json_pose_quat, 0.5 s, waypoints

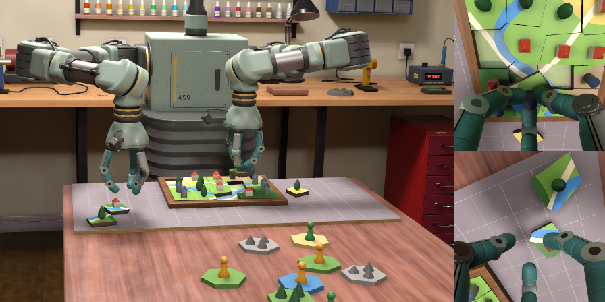R 537 -236 827, 0 0 -100, -79 -62 0, 36, tips 0 -26 147, 23 13 147, -22 13 146. L 410 54 839, 0 0 -100, -87 -49 0, 10, tips 0 14 146, 11 -7 145, -10 -6 145. Base. Camera 2166 -373 1299, -95 21 -23, 21 98 3
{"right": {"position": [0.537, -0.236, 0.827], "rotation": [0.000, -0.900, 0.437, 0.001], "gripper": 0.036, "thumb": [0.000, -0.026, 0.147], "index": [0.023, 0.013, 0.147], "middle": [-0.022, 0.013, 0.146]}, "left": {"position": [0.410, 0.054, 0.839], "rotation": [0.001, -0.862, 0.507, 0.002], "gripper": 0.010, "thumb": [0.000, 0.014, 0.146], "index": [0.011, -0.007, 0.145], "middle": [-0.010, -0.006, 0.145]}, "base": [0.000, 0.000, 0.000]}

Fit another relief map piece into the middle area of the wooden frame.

{"right": {"position": [0.586, -0.295, 0.817], "rotation": [0.000, -0.911, 0.411, 0.000], "gripper": 0.035, "thumb": [0.000, -0.025, 0.146], "index": [0.022, 0.013, 0.146], "middle": [-0.021, 0.012, 0.146]}, "left": {"position": [0.366, 0.053, 0.809], "rotation": [-0.002, -0.706, 0.708, 0.001], "gripper": 0.000, "thumb": [0.000, 0.005, 0.141], "index": [0.000, 0.000, 0.139], "middle": [0.000, 0.000, 0.139]}, "base": [0.000, 0.000, -0.001]}
